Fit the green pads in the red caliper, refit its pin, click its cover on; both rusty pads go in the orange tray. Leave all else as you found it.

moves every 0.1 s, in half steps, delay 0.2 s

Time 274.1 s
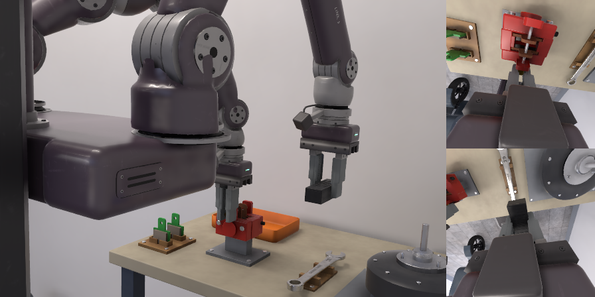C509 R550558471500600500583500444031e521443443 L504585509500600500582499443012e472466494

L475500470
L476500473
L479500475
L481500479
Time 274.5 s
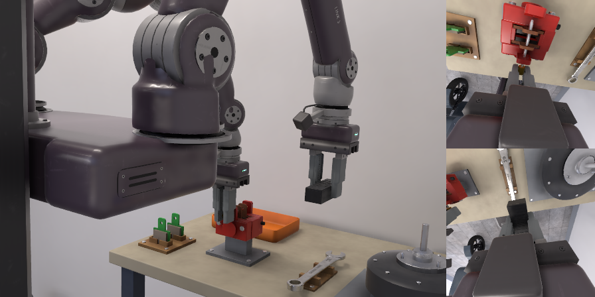C509 R550558471500600500583500444031e521443443 L502585506501600500583499444012e472464492

hold
hold
hold
L483502483
L478502480498500506500
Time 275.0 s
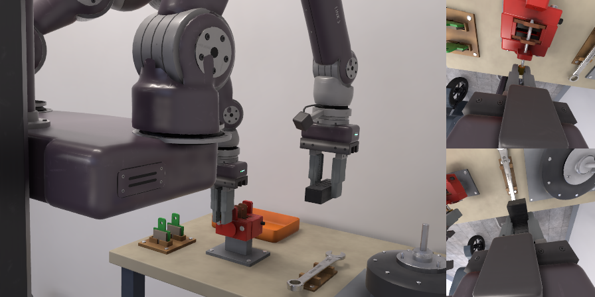C509 R550558471500600500583500444031e521443443 L501585505501600500583499444012e472464491

L476502476
L474502474
L473502473
L474502472
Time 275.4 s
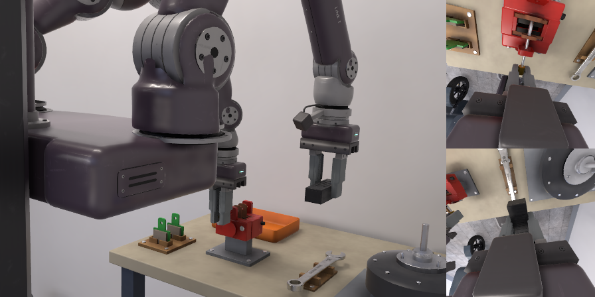C509 R550558471500600500583500444031e521443443 L500585503500600501583500444012e472463490

L474502472
L473502470
L473502470
L473502473
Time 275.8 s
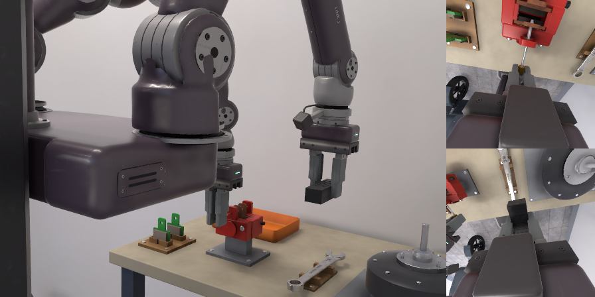C509 R550558471500600500583500444031e521443443 L498585500500600501583500444012e472462489

L473502473
L473502473
L476502476
L478502477
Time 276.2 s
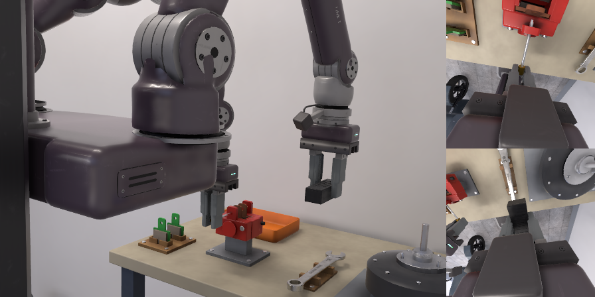C509 R550558471500600500583500444031e521443443 L496585497500600501583500444012e472461487

hold
L483502486497502503500
L488500493
L491500498499500502500
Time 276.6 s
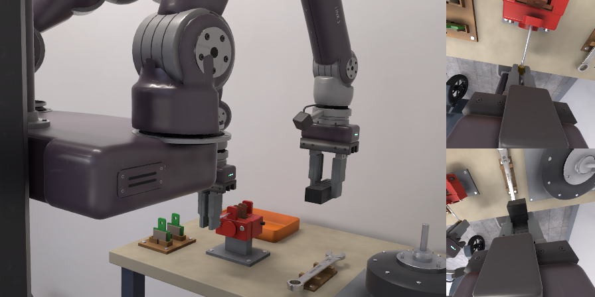C509 R550558471500600500583500444031e521443443 L495585496500600501583500444012e472461486

L494500498
hold
hold
L497498500500500500500
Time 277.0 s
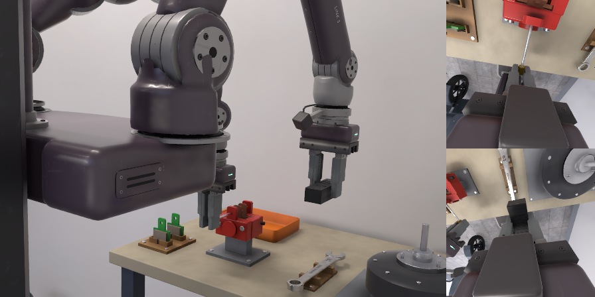C509 R550557471500600500583500444031e521443443 L495585496500600501582500443012e472461486

hold
hold
hold
L497500500500500500510
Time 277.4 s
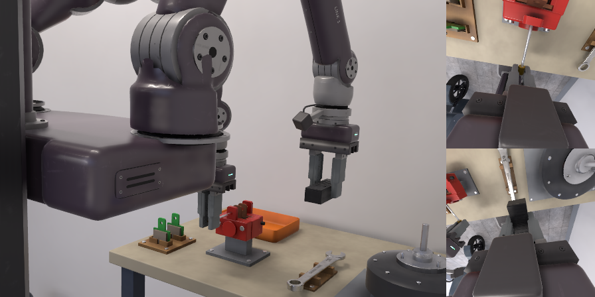C509 R550557471500600500583500444031e521443443 L495585496500600500582500443012e472461486

L499500502500500500508
hold
L498498499
hold
L497490497
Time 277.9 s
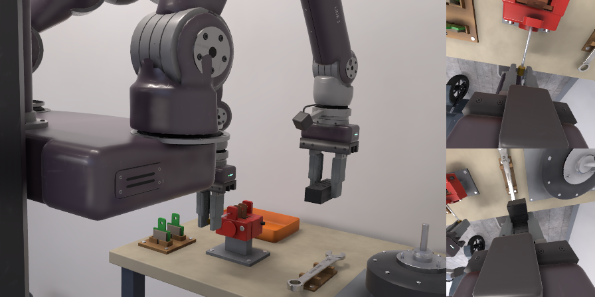C509 R550558471500600500583500444031e521443443 L495585496500600500582500443020e472461487

L494478498
L496462502500498500500
L499452507500494500500
L512458520500470500500
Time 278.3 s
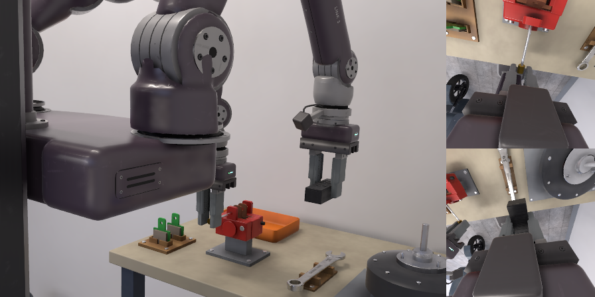C509 R550557471500600500583500444031e521443443 L495583496500600500582500443020e471459486

L522474536497438500500
L526488541497418500500
L524492540500414500500
L522494536500412500500
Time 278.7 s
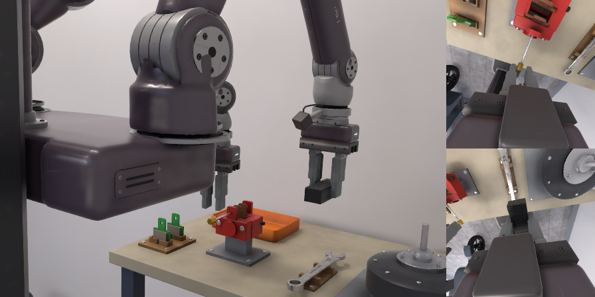C509 R550557471500600500583500444031e521443443 L497575500500600500593500464020e468455488

L521494532500410500500
L519492533500410500500
L522492536500412500500
L524494537500420500500
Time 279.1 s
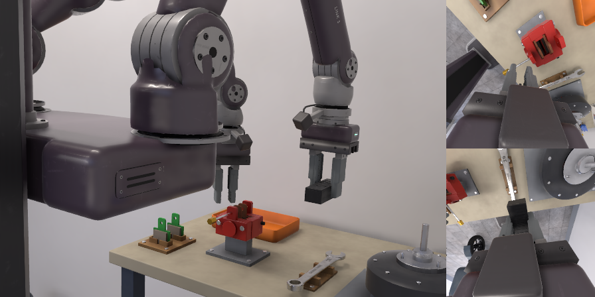C509 R550557471500600500583500444031e521443443 L503574508499600499596501529020e469457491

L524496537500432500500
L517502529501456498500
L507510513501482498500
L500508503
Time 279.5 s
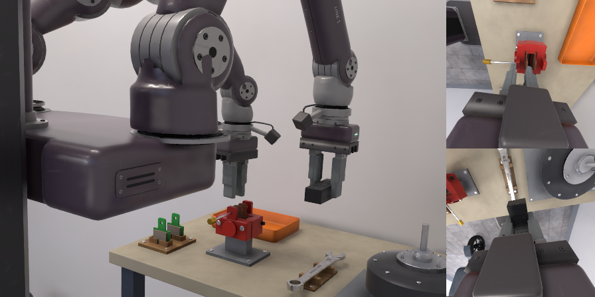C509 R550557471500600500583500444031e521443443 L508573516499600499563502577020e470461495

hold
hold
hold
L497500500
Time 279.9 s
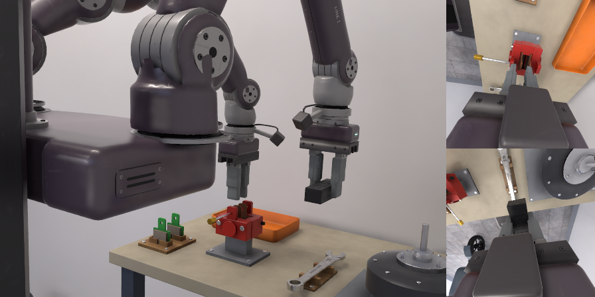C509 R550557471500600500583500444031e521443443 L510575518499600499557501582020e470463496

hold
hold
hold
L498498499500500500489
hold
